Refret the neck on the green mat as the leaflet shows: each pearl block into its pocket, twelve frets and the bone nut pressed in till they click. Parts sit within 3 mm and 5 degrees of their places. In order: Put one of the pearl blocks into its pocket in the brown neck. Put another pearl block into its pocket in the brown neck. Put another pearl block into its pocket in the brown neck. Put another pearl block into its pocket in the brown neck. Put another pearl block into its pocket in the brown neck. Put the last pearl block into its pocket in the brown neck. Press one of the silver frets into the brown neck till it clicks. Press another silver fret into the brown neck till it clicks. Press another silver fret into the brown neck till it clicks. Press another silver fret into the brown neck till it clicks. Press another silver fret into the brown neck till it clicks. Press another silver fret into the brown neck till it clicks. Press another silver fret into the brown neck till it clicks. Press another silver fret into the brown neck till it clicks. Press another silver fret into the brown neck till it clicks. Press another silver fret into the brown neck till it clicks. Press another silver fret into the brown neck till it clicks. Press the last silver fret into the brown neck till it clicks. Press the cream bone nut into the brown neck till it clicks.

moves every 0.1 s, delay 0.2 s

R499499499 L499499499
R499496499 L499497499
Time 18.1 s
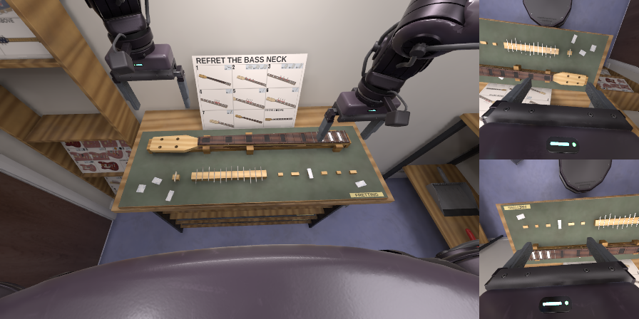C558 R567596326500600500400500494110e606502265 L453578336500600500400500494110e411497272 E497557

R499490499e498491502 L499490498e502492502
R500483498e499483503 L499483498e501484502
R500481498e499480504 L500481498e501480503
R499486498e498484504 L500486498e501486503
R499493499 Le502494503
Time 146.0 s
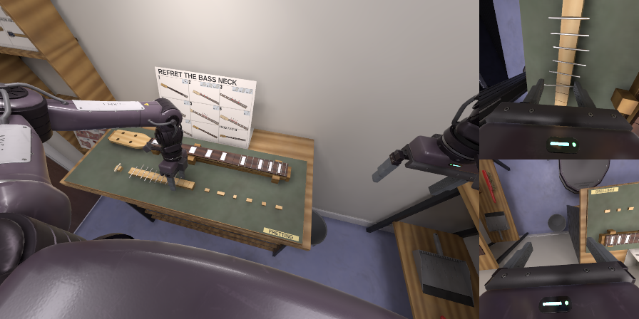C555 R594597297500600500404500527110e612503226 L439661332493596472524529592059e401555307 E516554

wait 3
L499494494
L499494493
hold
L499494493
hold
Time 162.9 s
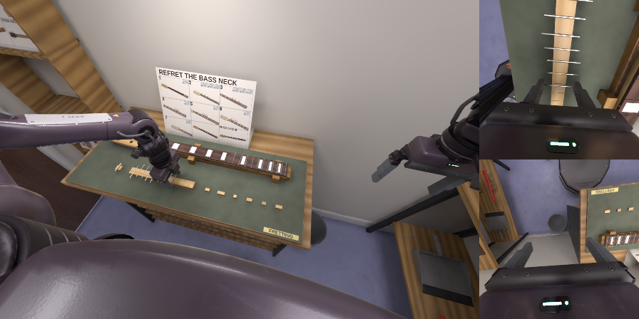C555 R595597298500600500404500527110e612503228 L436660337500600500526500597059e388552296 E516554

L534485514
L540488517
L544492519
L547496520
L547499520e545500528
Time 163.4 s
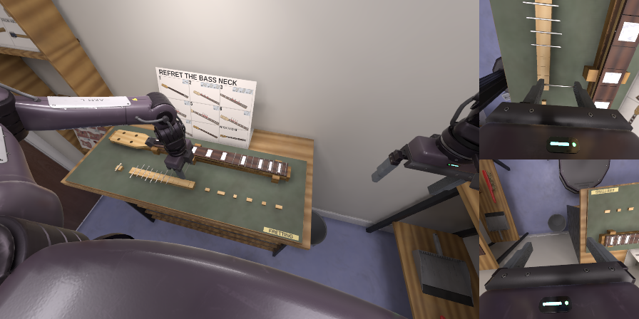C555 R595597298500600500404500527110e612503228 L450653344500600500526500597059e397550305 E516554

L546499519
L543498518
L537499515
L529500513
L521502509
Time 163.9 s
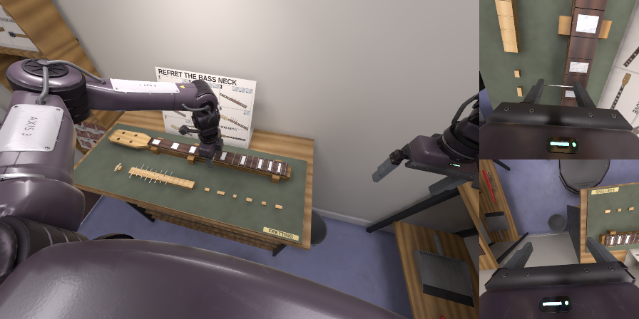C555 R594597298500600500404500527110e611503227 L478652356500600500526500597059e423551320 E516554

L512502505
L506501502
hold
L499500500
hold
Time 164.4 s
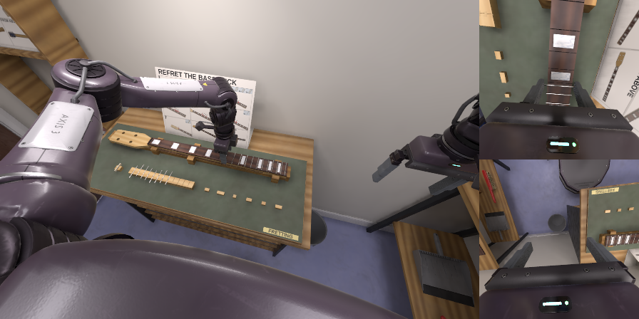C555 R594597298500600500404500527110e611503227 L486653360500600500526500597059e430552322 E516554

hold
hold
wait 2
L498499499
hold
hold
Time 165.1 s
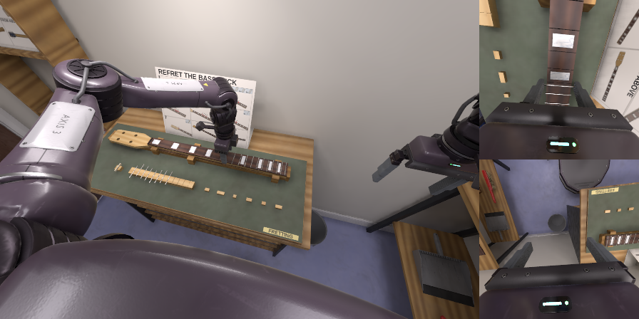C555 R594597298500600500404500527110e611503227 L486653360500600500526500597059e431552322 E516554

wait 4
L499503499
L498507499
L498507499
L499504499
L501502498
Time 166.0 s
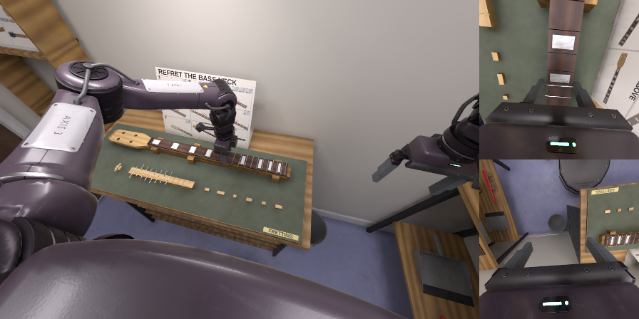C555 R594597298500600500404500527110e611503227 L486655360500600500526500597059e431554322 E516554

hold
hold
L499501499
L498502499
L498502499
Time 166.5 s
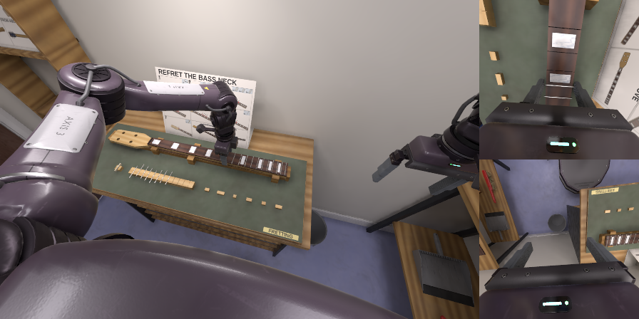C555 R594597298500600500404500527110e611503227 L486656360500600500526500597059e431554322 E516554

L498504499
L498505499
hold
hold
L498503499
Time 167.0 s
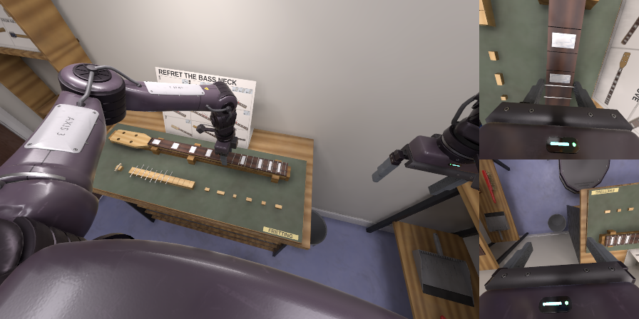C555 R594597298500600500404500527110e611503228 L486656361500600501526499597059e431554323 E516554

L498501499499500500510
L498500499499500500509
hold
hold
L499498499
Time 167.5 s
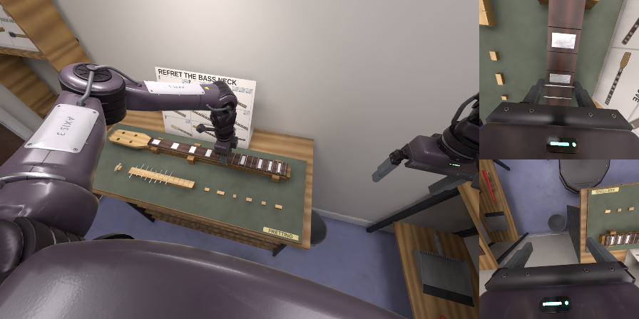C555 R594597298500600500404500527110e611503228 L486656360500600499526501597069e431554322 E516554

L499493499
L500489499
L500491499
hold
hold
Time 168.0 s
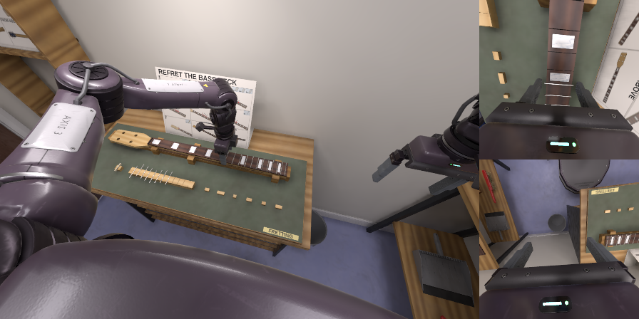C555 R594597298500600500404500527110e611503227 L486653360500600500526500597068e431553322 E516554

L499500499500500500460
L499500498500500500460
L499500498500500500460
hold
hold
L500499499500500500466
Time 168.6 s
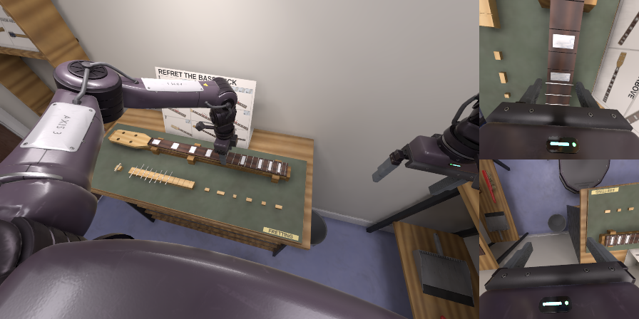C555 R594597298500600500404500527110e611503227 L486653360500600500526501597061e431553322 E516554

hold
hold
L499499499
hold
hold
